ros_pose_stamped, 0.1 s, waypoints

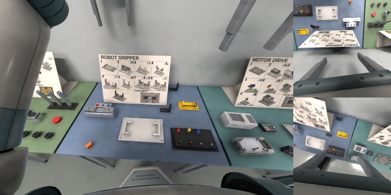R 424 -317 410, -1 0 -100, 0 -100 0, 128. L 740 113 409, -1 0 -100, 0 100 0, 128. Base. Camera 142 -9 519, 67 -4 -74, -6 -100 0
right_pose: {position: {x: 0.4239, y: -0.3167, z: 0.4105}, orientation: {x: -1.000, y: 0.000, z: 0.004, w: 0.002}}
right_gripper: {position: 0.1280}
left_pose: {position: {x: 0.7403, y: 0.1131, z: 0.4092}, orientation: {x: 0.000, y: -1.000, z: -0.002, w: 0.004}}
left_gripper: {position: 0.1280}
base: {forward: 0.0000, left: 0.0000, turn_left: 0.000}

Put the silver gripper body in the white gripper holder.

right_pose: {position: {x: 0.4151, y: -0.3142, z: 0.4145}, orientation: {x: -1.000, y: 0.000, z: 0.001, w: 0.001}}
left_pose: {position: {x: 0.7326, y: 0.1155, z: 0.4153}, orientation: {x: 0.000, y: -1.000, z: 0.000, w: 0.000}}
base: {forward: -0.0547, left: 0.0282, turn_left: -0.059}
